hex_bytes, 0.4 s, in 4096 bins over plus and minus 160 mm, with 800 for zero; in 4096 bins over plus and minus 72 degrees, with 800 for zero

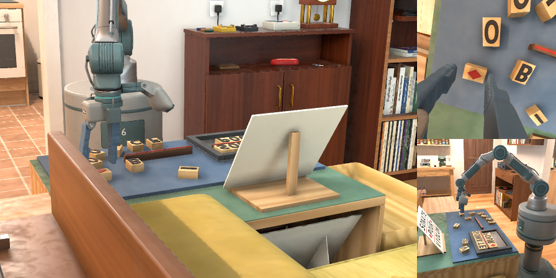R -236 454 1390, 0 100 1, 87 0 49, 58. Base. Camera 515, 1 28 96, 100 -2 0

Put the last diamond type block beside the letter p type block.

8017FD8C68008008005B6800800800
